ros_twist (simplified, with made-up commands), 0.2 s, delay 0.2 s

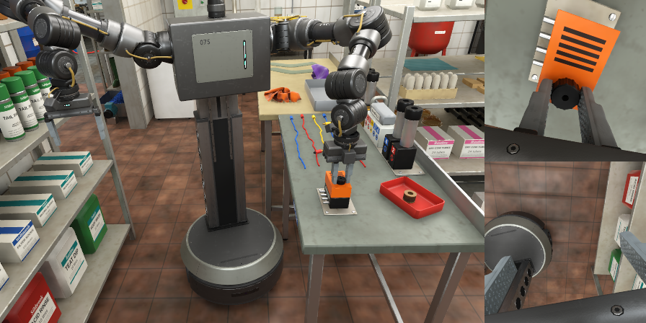R 375 -482 259, 0 0 -100, 0 -100 0, 110. L 590 242 104, 0 0 -100, 19 98 0, 28. Base. Camera 1327 -231 660, -84 20 -50, 25 97 -4

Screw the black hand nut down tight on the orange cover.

right_twist: {linear: {x: 0.000, y: 0.000, z: 0.000}, angular: {x: 0.00, y: 0.00, z: 0.00}}
right_gripper: {position: 0.110}
left_twist: {linear: {x: 0.001, y: -0.002, z: -0.001}, angular: {x: 0.00, y: 0.00, z: -2.08}}
left_gripper: {position: 0.018}
cmd_vel: {linear: {x: 0.000, y: 0.000}, angular: {z: 0.00}}
